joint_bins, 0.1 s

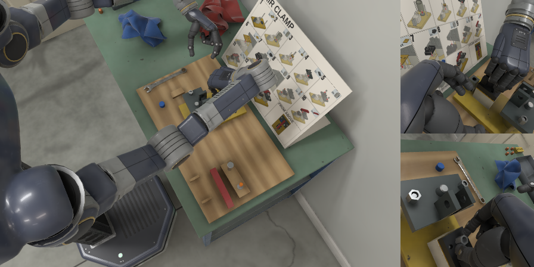R joints -16 58 10 34 28 -99 -107, 553 14 106, 6 3 -100, -50 86 0, 3, tips 15 34 124, 16 60 126, 6 43 74, -10 40 66, -21 39 59. L joints 38 62 -74 43 120 -75 -30, 565 149 159, -46 -62 -64, -80 60 0, 53, tips 15 -13 125, 24 -81 126, 7 -81 126, -10 -40 66, -21 -39 59. Torso joints 697. Base. Camera 267 -411 1049, 16 33 -93, 88 -48 -2

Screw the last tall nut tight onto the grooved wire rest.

125 114 134 154 127 134 155 2 129 126 128 128 125 128 128 128 128 128 128 128 128 128 128 128 128 128 129 128 128 128 142 128 128 128 128 128 128 128 128 128 128 128 128 128 128 128 128 128 128 128
